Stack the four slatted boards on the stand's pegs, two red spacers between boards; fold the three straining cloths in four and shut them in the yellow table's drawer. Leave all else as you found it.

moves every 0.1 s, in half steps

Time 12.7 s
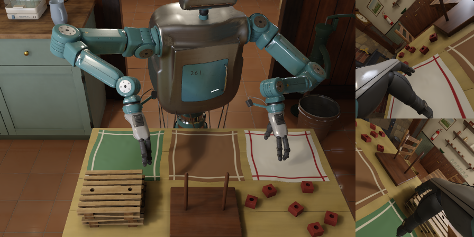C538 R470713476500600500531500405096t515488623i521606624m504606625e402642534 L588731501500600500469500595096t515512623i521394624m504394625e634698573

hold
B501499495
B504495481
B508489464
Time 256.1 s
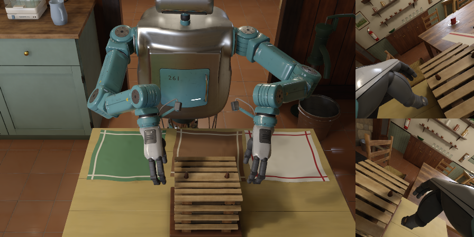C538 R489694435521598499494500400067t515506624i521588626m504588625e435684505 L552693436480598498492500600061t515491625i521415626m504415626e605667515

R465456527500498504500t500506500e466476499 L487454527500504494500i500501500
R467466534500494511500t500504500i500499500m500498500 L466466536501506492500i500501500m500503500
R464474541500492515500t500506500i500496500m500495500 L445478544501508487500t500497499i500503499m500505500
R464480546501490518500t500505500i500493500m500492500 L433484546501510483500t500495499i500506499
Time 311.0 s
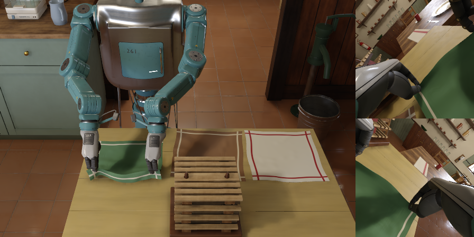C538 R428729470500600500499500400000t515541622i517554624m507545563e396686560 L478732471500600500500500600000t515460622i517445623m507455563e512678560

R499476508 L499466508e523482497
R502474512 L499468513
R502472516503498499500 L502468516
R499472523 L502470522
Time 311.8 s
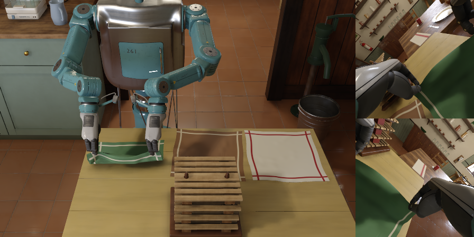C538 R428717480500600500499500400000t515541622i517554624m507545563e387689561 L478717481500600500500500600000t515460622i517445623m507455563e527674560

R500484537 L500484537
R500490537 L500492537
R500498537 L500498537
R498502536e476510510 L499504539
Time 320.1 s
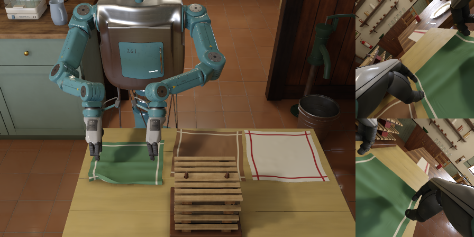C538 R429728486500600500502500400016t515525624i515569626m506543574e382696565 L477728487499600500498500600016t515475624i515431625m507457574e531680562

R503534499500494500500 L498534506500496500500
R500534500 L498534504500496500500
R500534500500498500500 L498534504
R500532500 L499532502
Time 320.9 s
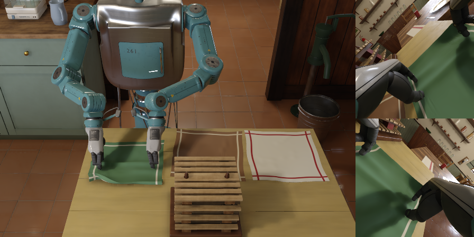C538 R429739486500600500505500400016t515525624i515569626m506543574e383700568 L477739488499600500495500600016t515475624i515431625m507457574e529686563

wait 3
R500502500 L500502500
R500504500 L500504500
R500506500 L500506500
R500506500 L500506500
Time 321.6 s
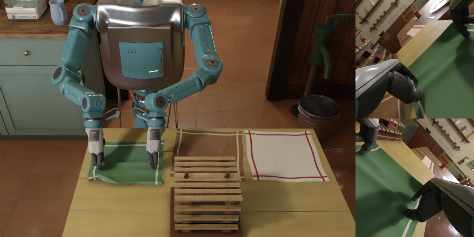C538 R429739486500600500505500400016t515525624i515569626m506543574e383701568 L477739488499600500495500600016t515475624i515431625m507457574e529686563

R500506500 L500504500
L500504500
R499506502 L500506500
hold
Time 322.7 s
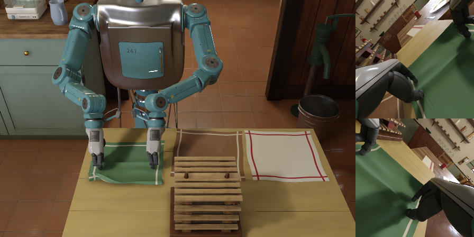C538 R429740486500600500505500400013t515527624i515566626m506543574e383701568 L476740488499600500495500600012t515472624i515433625m507457574e529686564

Rt502517495i503484495m500500498 Lt501485496i502516495m500500497
Rt503525492i504476491m500500497 Lt502476492i504524491
Rt502522491i503479491m500500497 Lt503476491i504523491m500500497
Rt501518493i502483492m500500497 Lt502482492i503516493m500500497
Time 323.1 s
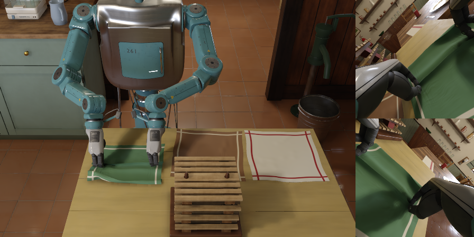C538 R429740486500600500505500400000t516540621i517554622m506543571e383701568 L477740488499600500495500600000t516461621i517446622m507457572e529687564

Ri503482492m500500497 L500502500t502481492m500500497
Rt502518492i502481491m500500497 L500504500i503517492m500500497
R499506502t502519491i501480490m500500497 Lt502480492i503518492m500500497
Rt503518492i503481491m500500497 Li503519492m500500497
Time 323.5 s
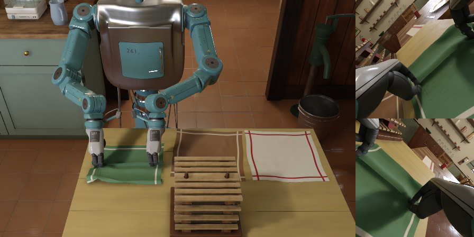C538 R429740486500600500505500400000t515541621i517554623m506543568e383701568 L477740488499600500495500600000t517460622i519446623m507456568e529687564

Rt502516494i502483493m500500497 L500506500t501481492i501518492m500500497
Rt503514495i503485494m500500497 Lt501482492i501517492m500500497
R498508499t502517493i500483492m500501498 Lt502480492i503519492
Rt503515493i496487493 L500506500t501478490i501520490m500499498
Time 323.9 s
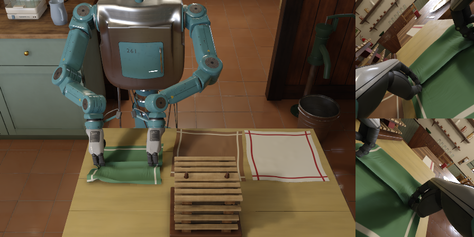C538 R429741486500600500505500400000t512546620i520548621m506544564e383701568 L476740488499600500495500600000t517461622i520447623m507456564e529687564

Rt506516493i501484492m500501499 Lt501477490i500521490
Rm500501499 L503506499t503476489i504521489m500499499
Rt508516493i502485492
Ri503485492 Lt503476489
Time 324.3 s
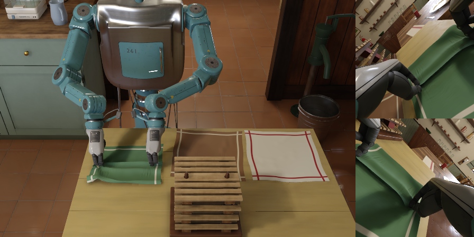C538 R429741486500600500505500400000t509548619i518545621m506545563e383701568 L476740488499600500496500600000t515461622i518447623m507455563e529687564

R496506498 Li503522489
Rt509517493
R497506501i503485492
Lt503475489
Rt509517492i503484491 Li503522489
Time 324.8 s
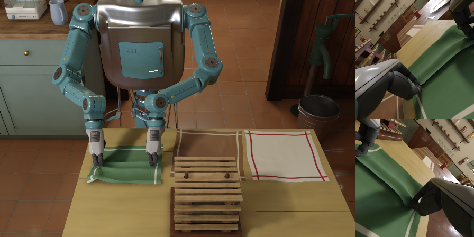C538 R429741486500600499505499400000t508549620i518545621m506545563e383701568 L476740488499600500495500600000t516461623i518447623m507455563e529687564

L502506501
hold
R498506499 L503506499
Li504523488
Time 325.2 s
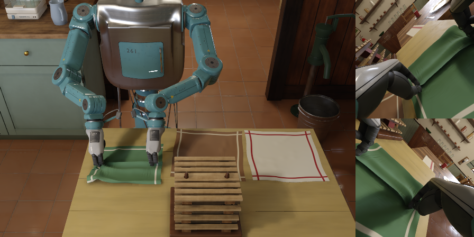C538 R429741486500600500505500400000t509552619i519541619m506545563e383701568 L476740488499600500495500600000t515461623i517447624m507455563e529687564

L503504499
R498496499500502500500 L503498499501502498500
R497484501500504500500 L503488497
R499470502500504500500 L503476497501504498500t504474488
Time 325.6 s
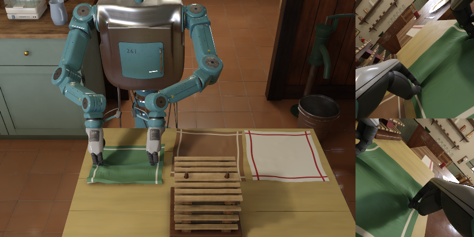C538 R429740486500600500504500400000t509552619i519540619m506545563e383701568 L477739488500600500496500600000t515461623i517447624m507455563e529686563

R500458504500504500500 L501464498
R500456506t506489506i497514506m500498512 L501460498500502500500
R500456506502502501500t506491506i498511506 L500458500500502500500
R498466504t507493505 L501466503
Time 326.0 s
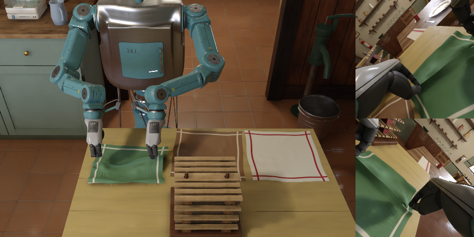C538 R428729487500600500501500400000t508548622i518546623m506543573e382698567 L477730488500600500499500600000t515461623i517447624m507455563e530682563

R499484502t508500501i500501501m500501502
Rt509512495i502489495m500500498 L500498500
R501500498t510521489i504480488m500500497
Rt509517492i503484491m500500497
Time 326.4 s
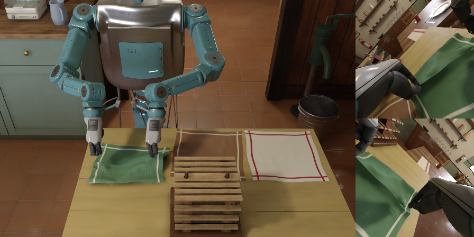C538 R428728487499600501501501400000t509552620i519540620m506544572e382697566 L477729488500600500499500600000t515461623i517447624m507455563e530682562

Rt508508497i502495497m500500497
R500500500t506501500i501503502 L500500500
R501502503t505498501i500505503
R501502507t503493502i498508503m500500501
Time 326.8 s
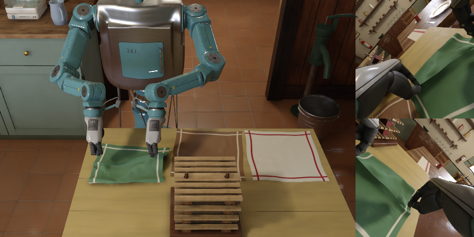C538 R429728488499600501501501400000t510551620i520544623m506544570e382697566 L477729488500600500499500600000t515461623i517447624m507455563e530682562

R504506512t502484503i498514504m500499503
R507508516498500499500t502483503i498516504m500500504
R506510518i499515504m500500503
R504510517t503485502i499514502
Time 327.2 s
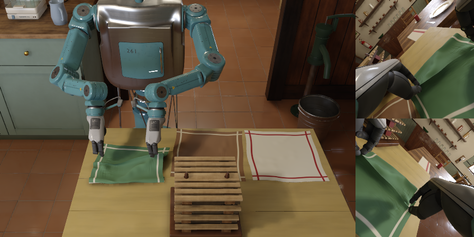C538 R430730491500600500501500400001t512535623i519558626m506543574e381700568 L477729488500600500499500600000t515461623i517447624m507455563e530682562

R503512514t502488501i499512500
R503514514i498509500
R505514515
R505516515
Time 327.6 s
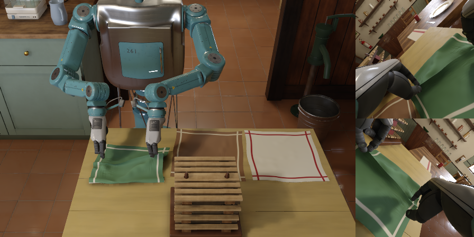C538 R431733494500600500501500400016t513525624i517568626m506543574e380702570 L477729488500600500499500600000t515461623i517447624m507455563e530682562

R503518514t501500500i499501499
R500518511
R501516507
R502518505t501500501i499500500
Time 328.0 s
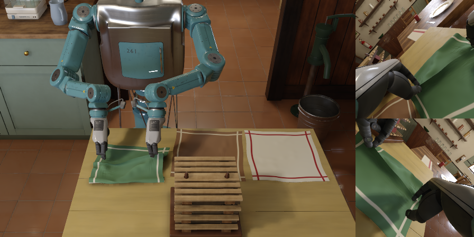C538 R431737496500600500501500400017t514525624i516569625m506543574e380705571 L477729488500600500499500600000t515461623i517447624m507455563e530682562

R502514505
R501510503
R499506502
hold
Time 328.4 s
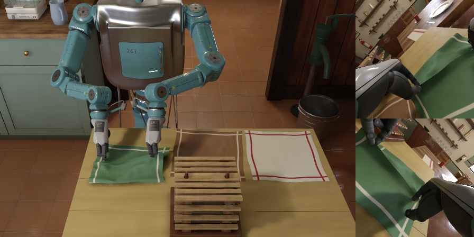C538 R431739497500600500501500400017t515525625i515569626m506543574e380706572 L477729488500600500499500600000t515461623i517447624m507455563e530682562

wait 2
R501502498
hold
R500502500
R500504500
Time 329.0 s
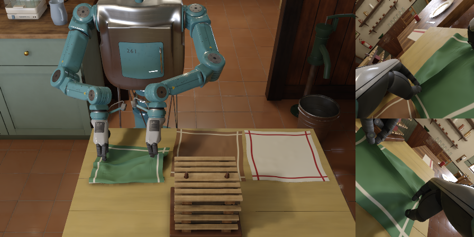C538 R431739497500600500501500400017t515525625i515569626m506543574e380706572 L477729488500600500499500600000t515461623i517447624m507455563e530682562

hold
R500504500
R500504504
R499504508
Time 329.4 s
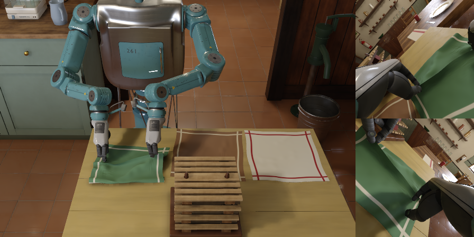C538 R431740497500600500501500400017t515525625i515569626m506543574e380706573 L477729488500600500499500600000t515461623i517447624m507455563e530682562

R499506513
R500506515t500499500
R499504519t500498500
R499504519t500497500
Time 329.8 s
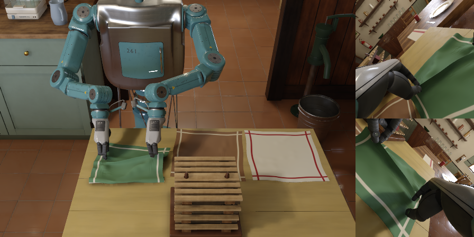C538 R431740500500600499501499400015t515527624i515569626m506543574e378708574 L477729488500600500499500600000t515461623i517447624m507455563e530682562

R499504517
R500504515t500497500
R500504511
R499506508
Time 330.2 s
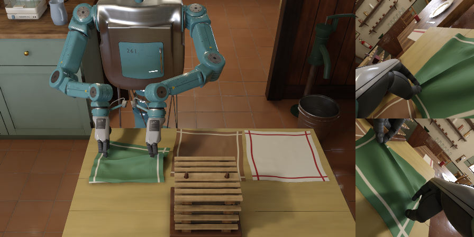C538 R431740503500600499501499400017t515525624i515569626m506543574e377709575 L477729488500600500499500600000t515461623i517447624m507455563e530682562

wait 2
Rt500498501
Ri499498500
R499504502
R500498500
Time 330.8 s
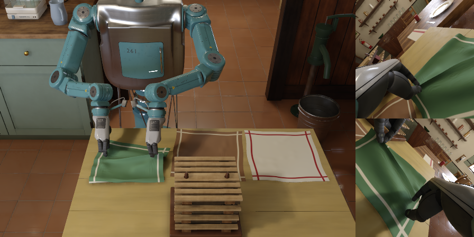C538 R431740504500600499501499400016t515525624i515569626m506543574e377709575 L477729488500600500499500600000t515461623i517447624m507455563e530682562

R500488500503500499500i500499499
R500482494t500499500i500500499
R501482487t500501500i500501500
R500488478
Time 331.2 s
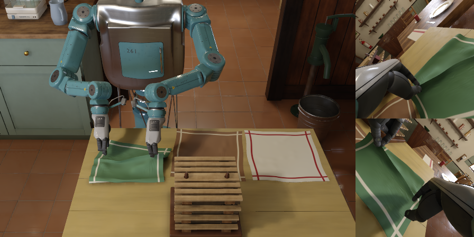C538 R431737502500600501501501400018t515523625i515568625m506543574e377707574 L477729488500600500499500600000t515461623i517447624m507455563e530682562

R498492469
R497496460
R499498454
R499498456
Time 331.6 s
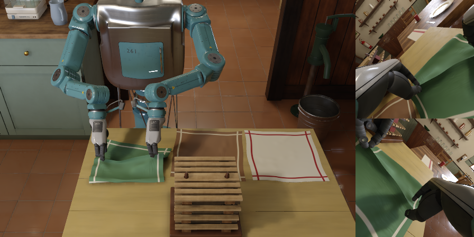C538 R431736493500600501501501400017t515524625i515569625m506543574e381704570 L477729488500600500499500600000t515461623i517447624m507455563e530682562

R499498465
R498498480
R500500494
hold
hold
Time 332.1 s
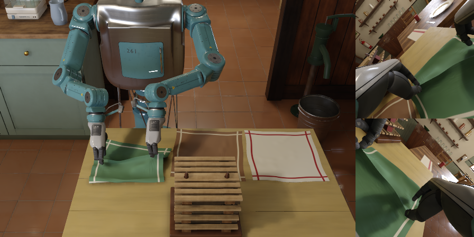C538 R430736489500600501501501400017t515524625i515569625m506543574e384702568 L477729488500600500499500600000t515461623i517447624m507455563e530682562

R498504499500502500500
R496508498499506502500
R496512498499508502500
R496514498500510500500
